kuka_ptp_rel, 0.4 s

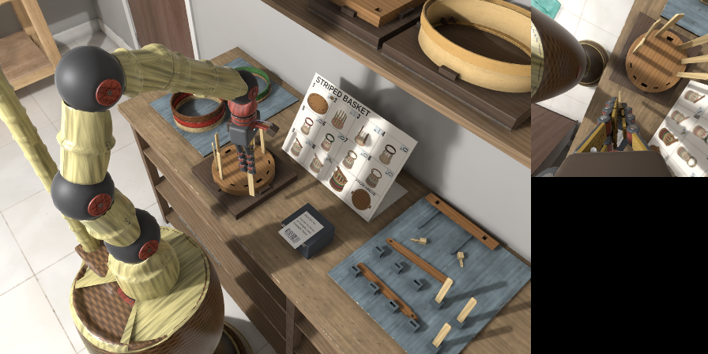R joints -3 -13 27 116 -2 51 -108, 417 15 231, -1 -3 -100, 93 37 -2, 4. Torso joints 205. Base. Camera -149 -652 1223, 44 47 -77, 70 -71 -3

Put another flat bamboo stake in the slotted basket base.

PTP_REL {A1 -11.26, A2 1.69, A3 1.11, A4 -0.70, A5 0.02, A6 -2.33, A7 9.59}
GRIP(0.0)
